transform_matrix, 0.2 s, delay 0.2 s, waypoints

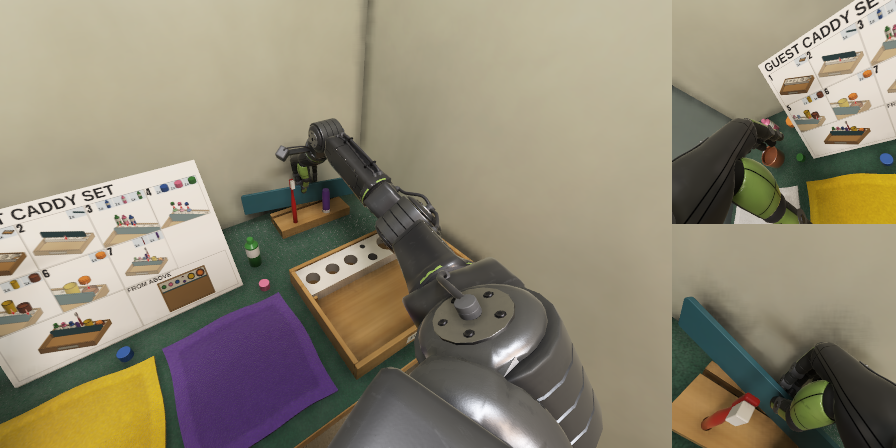R 596 -582 98, 3 0 -100, 94 -33 3, 1, tips 17 39 124, 19 56 126, 4 54 125, -12 51 121, -28 51 109. L 557 90 238, 0 0 -100, -100 0 0, 96, tips 15 12 123, 21 -106 124, 4 -106 125, -13 -107 122, -28 -104 102. Base. Head -52 40. Camera 76 -70 573, 47 -60 -65, -79 -62 0
right matrix: 0.332 0.943 0.027 0.596 0.943 -0.332 0.000 -0.582 0.008 0.026 -1.000 0.098; gripper: 0.001; thumb: 0.017 0.039 0.124; index: 0.019 0.056 0.126; middle: 0.004 0.054 0.125; ring: -0.012 0.051 0.121; little: -0.028 0.051 0.109
left matrix: 0.001 -1.000 -0.003 0.557 -1.000 -0.001 0.002 0.090 -0.002 0.003 -1.000 0.238; gripper: 0.096; thumb: 0.015 0.012 0.123; index: 0.021 -0.106 0.124; middle: 0.004 -0.106 0.125; ring: -0.013 -0.107 0.122; little: -0.028 -0.104 0.102
base: 0.000 0.000 0.000
head: -0.908 0.699

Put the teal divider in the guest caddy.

right matrix: 0.328 0.944 0.016 0.595 0.945 -0.328 -0.001 -0.582 0.005 0.015 -1.000 0.154; gripper: 0.000; thumb: 0.016 0.067 0.111; index: 0.019 0.036 0.118; middle: 0.004 0.049 0.122; ring: -0.012 0.049 0.120; little: -0.027 0.050 0.109
left matrix: 0.001 -1.000 -0.002 0.557 -1.000 -0.001 0.001 0.090 -0.001 0.002 -1.000 0.238
head: -0.896 0.698
